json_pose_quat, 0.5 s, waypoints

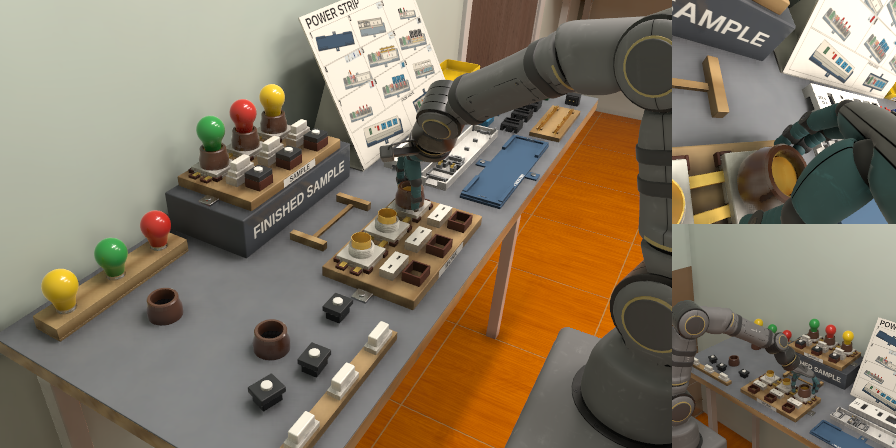R 462 -187 51, -2 1 -100, 63 -77 -2, 55, tips 12 5 104, 20 73 106, 5 73 105. Base. Camera 92 645 578, 44 -71 -54, -85 -52 0
{"arm": {"position": [0.462, -0.187, 0.051], "rotation": [0.006, -0.941, -0.337, 0.006], "gripper": 0.055, "thumb": [0.012, 0.005, 0.104], "index": [0.020, 0.073, 0.106], "middle": [0.005, 0.073, 0.105]}, "base": [0.000, 0.000, 0.000]}

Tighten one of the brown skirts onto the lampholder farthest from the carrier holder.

{"arm": {"position": [0.462, -0.189, 0.053], "rotation": [0.003, -0.772, -0.636, 0.001], "gripper": 0.056}}
